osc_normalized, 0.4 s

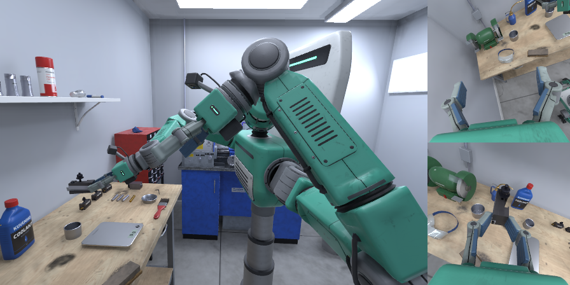R 642 146 347, 88 7 -47, 8 -100 0, 28. L 366 473 534, 73 -5 -68, -26 -94 -21, 116. Base. Camera 338 833 630, -12 -97 -20, -99 12 2

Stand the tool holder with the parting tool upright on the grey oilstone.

[0.000, -0.002, 0.000, 0.000, 0.000, 0.000, 0.99, 0.002, -0.003, 0.000, 0.000, 0.000, 0.000, -1.00, -0.024, 0.087, 0.071]
